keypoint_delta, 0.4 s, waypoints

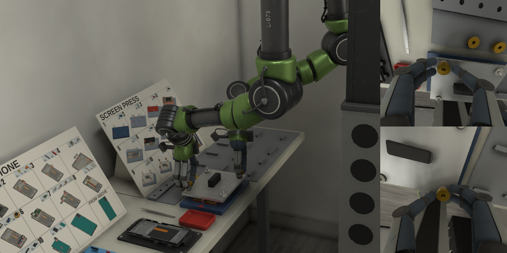R 97 732 1490, -1 100 1, 17 -1 99, 25, tips 0 -23 144, 12 18 146, -12 19 146. L -63 732 1434, 0 100 -1, 44 1 90, 28, tips 0 24 145, 12 -21 146, -12 -21 146. Base. Camera 1599, -3 36 93, 100 8 0

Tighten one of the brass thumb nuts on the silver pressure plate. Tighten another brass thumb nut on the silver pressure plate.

R499499500541501506461501492t500500501i500504501m500503500 L501500498457499507542500498t500500500i500498500m500499500 B500500500
